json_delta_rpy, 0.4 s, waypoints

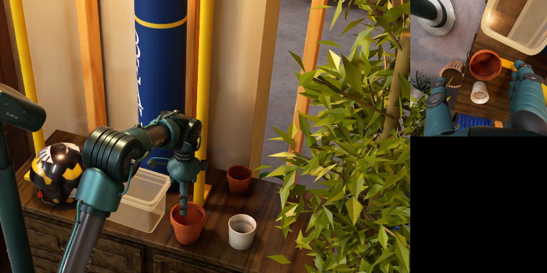R 361 503 211, 0 0 -100, 7 100 0, 126, tips 0 -76 145, 35 74 147, 12 74 147, -12 74 147, -35 74 147. Camera 242 -829 1437, 11 79 -60, 99 -10 4

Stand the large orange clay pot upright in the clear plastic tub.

{"arm": {"position": {"x": 18.3, "y": 22.6, "z": -72.2}, "rotation": {"roll": 0.0, "pitch": 0.0, "yaw": -0.5}, "thumb": {"thumb_x": 0.0, "thumb_y": 1.5, "thumb_z": 0.0}, "index": {"index_x": 0.0, "index_y": -2.0, "index_z": 0.0}, "middle": {"middle_x": 0.0, "middle_y": -2.0, "middle_z": 0.0}, "ring": {"ring_x": 0.0, "ring_y": -2.0, "ring_z": 0.0}, "little": {"little_x": 0.0, "little_y": -2.0, "little_z": 0.0}}}
